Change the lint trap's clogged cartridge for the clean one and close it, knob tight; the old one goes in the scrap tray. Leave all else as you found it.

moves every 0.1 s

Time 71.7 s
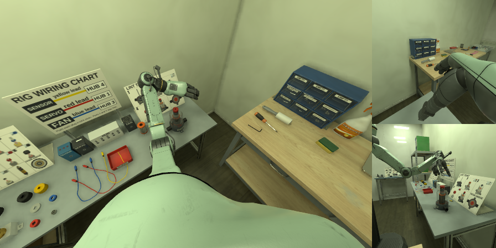C553 R500626416539578549591476467115t519487648i527625649m505626650r484626645e472630321

hold
R500497500
R500490500e500491500
R500482500e500482500
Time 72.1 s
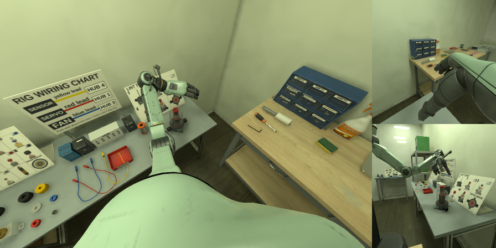C553 R500626416539578549591476467115t519487648i527625649m505626650r484626645e472631321

R500478500e500478500
R500481499e500480499
R500488499e500486499
R500496500
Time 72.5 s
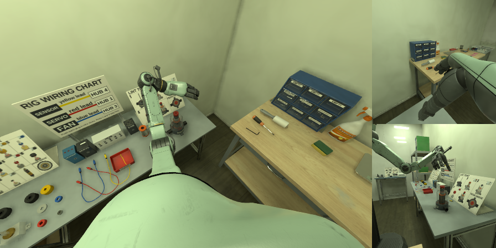C553 R500626416539578549591476467115t519487648i527625649m505626650r484626645e472630321

hold
hold
hold
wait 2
Ri501500500r500494501
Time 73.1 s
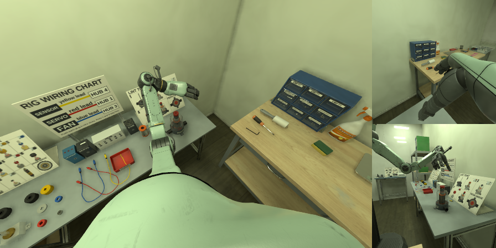C553 R500626416539578549591476467115t519487648i527625649m505626650r484626645e472630321

Ri502500500m501500500r500468498
Ri503500500m502500500r501430472
Rm503500500r503432442
Rr506462442
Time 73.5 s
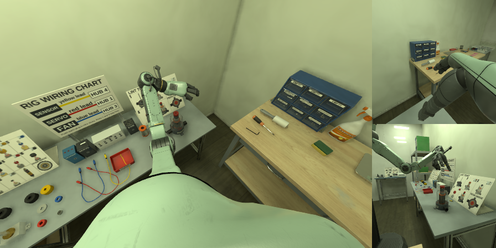C553 R500626416539578549591476467115t519487648i530625649m507626650r480569632e472630321

Rr503490467
Rr500498491
Rr500500494
R499501500499497500500t500503501i500495501m500497500
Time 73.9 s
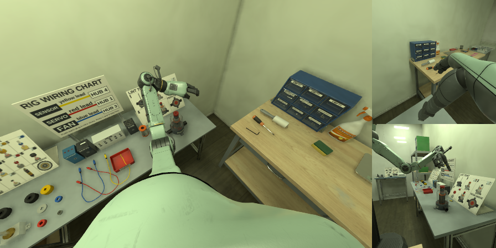C553 R500626416539578549591476467115t519487647i530625649m508626650r487547584e472630321

R497503498497490499500t500506501i500491501m500494500
R496505497495485498500t500509501i500489500m500491500
R496506497494483498500t500510500i500490500m500490500
R496506497495483497500t500510500i500490500m500489500
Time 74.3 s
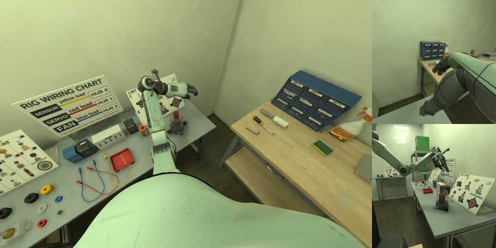C553 R498628415530581550595472487099t520496649i530612650m508616650r487549580e474635315

R496506497495482497500t500510500i500495500m500489500
R496506498494482498500t500505500i500496500m500495500
R496506498494483498500i500499500m500499500
R495506498495483498500t500512500i500494500m500495499r500500498
